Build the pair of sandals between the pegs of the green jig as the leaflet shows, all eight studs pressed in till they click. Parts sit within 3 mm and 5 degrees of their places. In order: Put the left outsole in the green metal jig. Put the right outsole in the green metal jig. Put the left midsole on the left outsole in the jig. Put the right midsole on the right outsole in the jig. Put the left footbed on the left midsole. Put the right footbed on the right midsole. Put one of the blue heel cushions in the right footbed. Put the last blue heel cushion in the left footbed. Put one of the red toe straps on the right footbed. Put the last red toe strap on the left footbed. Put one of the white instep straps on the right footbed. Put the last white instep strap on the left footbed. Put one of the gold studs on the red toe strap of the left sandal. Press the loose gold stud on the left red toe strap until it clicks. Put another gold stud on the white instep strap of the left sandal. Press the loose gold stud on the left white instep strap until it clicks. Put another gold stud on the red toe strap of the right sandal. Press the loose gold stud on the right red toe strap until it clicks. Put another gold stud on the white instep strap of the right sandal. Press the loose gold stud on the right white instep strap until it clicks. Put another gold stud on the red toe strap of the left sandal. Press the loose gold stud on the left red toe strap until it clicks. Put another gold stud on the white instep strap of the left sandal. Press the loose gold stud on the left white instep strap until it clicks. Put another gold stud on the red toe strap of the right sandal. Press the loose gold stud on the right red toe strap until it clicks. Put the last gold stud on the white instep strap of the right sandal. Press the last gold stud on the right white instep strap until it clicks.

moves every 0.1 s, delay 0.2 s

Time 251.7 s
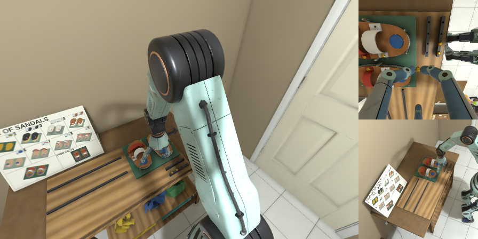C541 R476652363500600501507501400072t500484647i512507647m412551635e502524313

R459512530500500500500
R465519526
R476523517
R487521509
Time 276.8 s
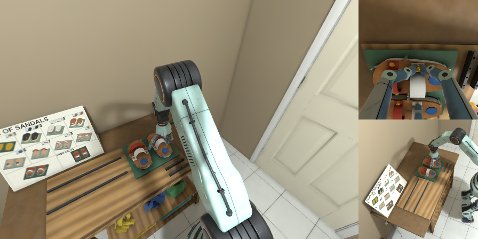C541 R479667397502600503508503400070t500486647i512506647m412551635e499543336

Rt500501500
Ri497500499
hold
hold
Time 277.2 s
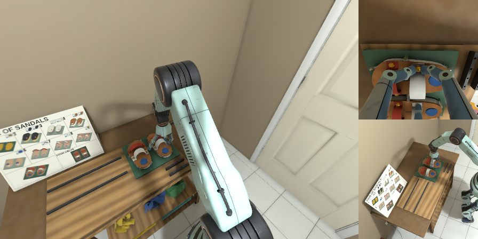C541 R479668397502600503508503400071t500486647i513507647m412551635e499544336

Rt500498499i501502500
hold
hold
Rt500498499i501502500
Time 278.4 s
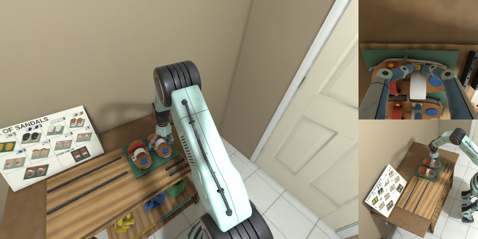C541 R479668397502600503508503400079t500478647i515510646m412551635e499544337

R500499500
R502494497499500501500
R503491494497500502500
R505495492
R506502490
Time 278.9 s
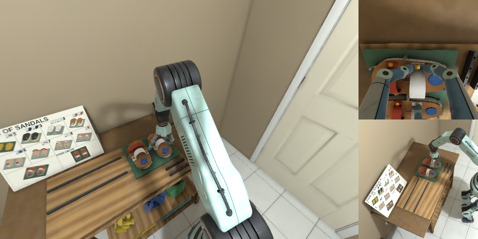C541 R480667396501600502508502400080t500479647i518511646m412551635e500543336

R503506493
R501507498
R500507499
R501505499
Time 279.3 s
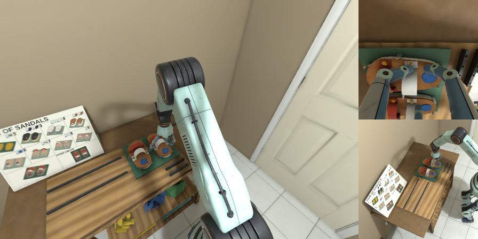C541 R481666393500600501508501400080t500479647i518511646m412551635e501541335

R501500498
R500496499
R498494503
R496493508
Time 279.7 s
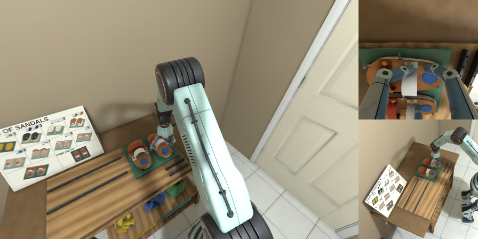C541 R482666393500600501508501400080t500479647i518511646m412551635e501541335

R495496510
R495499509
R497500505
hold
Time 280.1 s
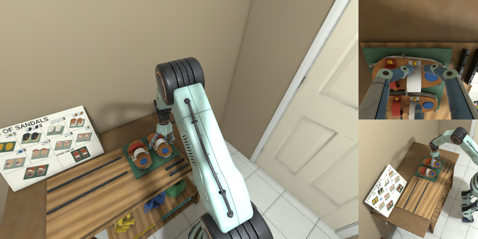C541 R480664395500600501508501400080t500479647i518511646m412551635e501541335

hold
hold
R500490500t500473500i524513500m546473512
R500477500t500463500i534519500m536478511
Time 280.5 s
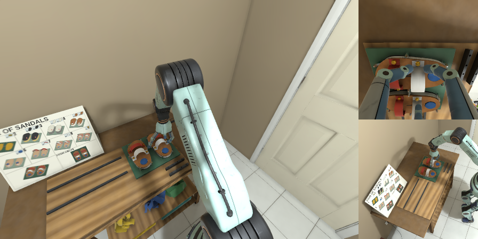C541 R479664397500600500508500400080t500479647i518511646m412551635e500542336

R501466499500501500500t500455499i540523500m517490506
R503459496t500463499i535520499m487508500
R506458490500501500500t500478500i523513499m484509500
R511461483499502500500
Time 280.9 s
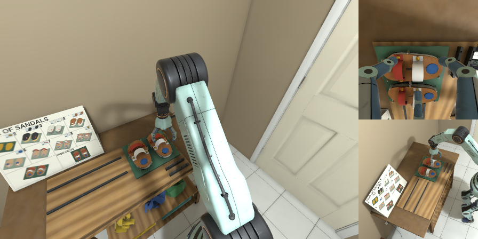C541 R480650396500600501507501400124t500430648i560534648m438536647e503535330

R516468476499504500500t500494499
R518477473500505500500t500496499
R516484478500504499500t500498499
R510490485499502499500t500501500
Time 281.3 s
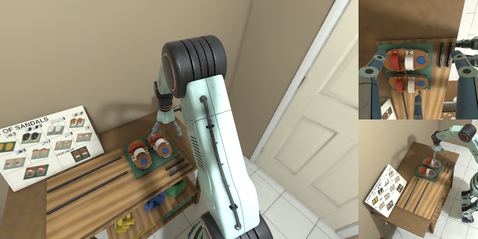C541 R485637388500600501502501400142t500418647i571541647m429541647e507527320

R505495493
hold
R500500500
hold
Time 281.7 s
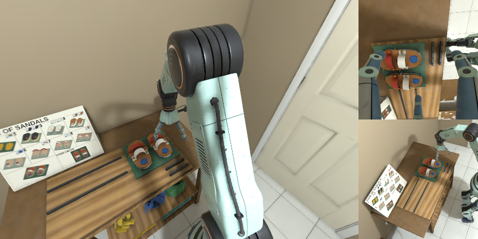C541 R489633382500600501499501400142t500418647i571541647m429541647e510521313

hold
hold
hold
hold
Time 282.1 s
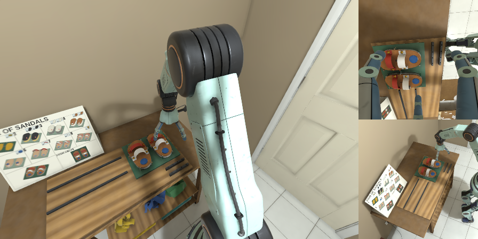C541 R489633382500600500500500400142t500418647i571541647m429541647e510522313

hold
hold
hold
hold
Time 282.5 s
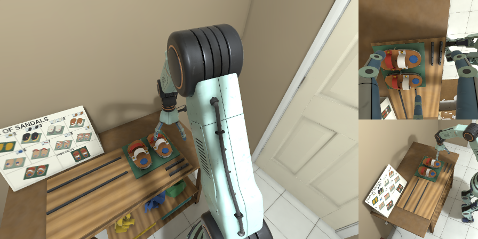C541 R489633382501600500500500400142t500418647i571541647m429541647e510522313

done
